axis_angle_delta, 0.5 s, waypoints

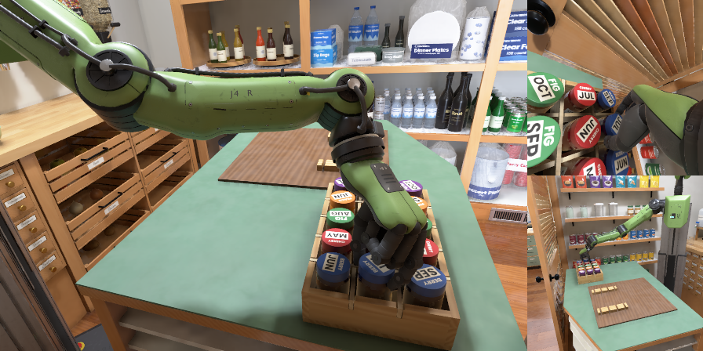R 395 -687 983, -28 -1 -96, -2 -100 1, 24, tips 15 20 124, 15 72 125, 7 45 63, -10 43 56. Base. Camera 115 -877 1293, 48 75 -46, 82 -57 -8

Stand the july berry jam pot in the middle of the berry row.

position: 0.0 0.0 -1.0; rotation: 0.03 -0.04 1.00 1.6; gripper: 1.0; thumb: 0.0 0.2 -0.1; index: 0.0 -0.2 0.0; middle: 0.0 -0.1 0.1; ring: 0.0 0.0 0.0
base: 0.0 0.0 0.0
